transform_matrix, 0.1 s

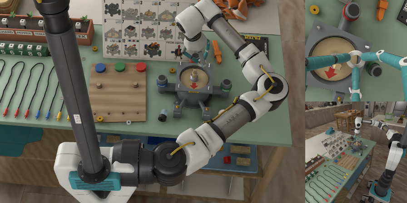R 603 -330 182, 21 -22 -95, -20 -96 18, 22, tips 0 -18 198, 15 8 198, -15 8 199. Base. Camera -456 -204 1411, 57 4 -82, 4 -100 -2
matrix: 0.956 -0.204 0.210 0.603 -0.156 -0.962 -0.222 -0.330 0.248 0.180 -0.952 0.182; gripper: 0.022; thumb: 0.000 -0.018 0.198; index: 0.015 0.008 0.198; middle: -0.015 0.008 0.199
base: 0.000 0.000 0.000

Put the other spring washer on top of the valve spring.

matrix: 0.979 -0.181 0.094 0.592 -0.172 -0.981 -0.093 -0.321 0.109 0.075 -0.991 0.192; gripper: 0.007; thumb: 0.000 -0.015 0.197; index: 0.008 0.005 0.196; middle: -0.008 0.005 0.197
